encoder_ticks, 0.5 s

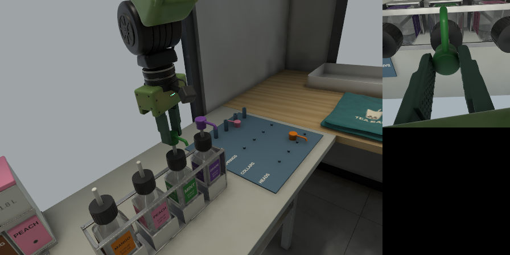R joints -17 32 95 0 53 160, 830 229 229, 0 0 -100, -59 81 0, 28. Torso joints 543. Base. Camera 392 311 500, 84 -25 -49, -35 -93 -13
1860,2413,3124,2048,2654,3873,28,543,0,0,2048

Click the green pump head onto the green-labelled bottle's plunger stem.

1860,2420,3131,2048,2641,3873,20,543,0,0,2048
